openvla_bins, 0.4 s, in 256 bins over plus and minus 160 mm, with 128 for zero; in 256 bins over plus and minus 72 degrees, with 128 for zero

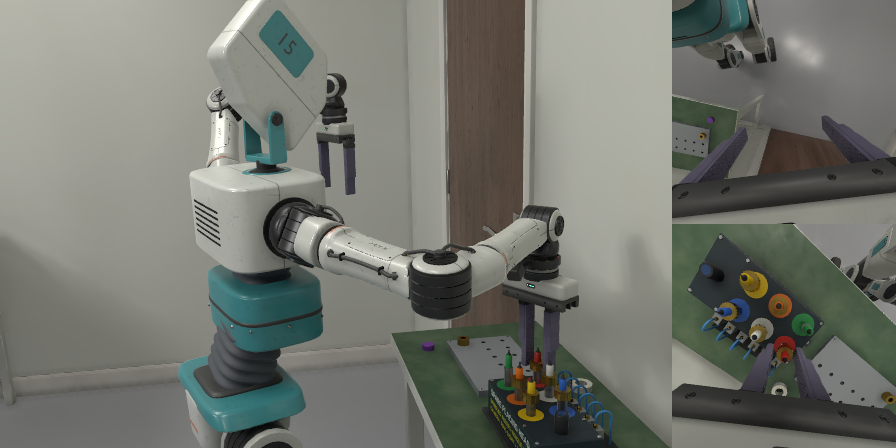R 367 250 1218, 5 97 23, -59 -16 79, 36. L 5 -99 1757, 5 97 23, -45 -18 87, 128. Base. Camera 652, -5 -97 -23

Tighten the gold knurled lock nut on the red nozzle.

128 128 128 128 128 128 33 128 128 128 128 128 128 255 128 128 128
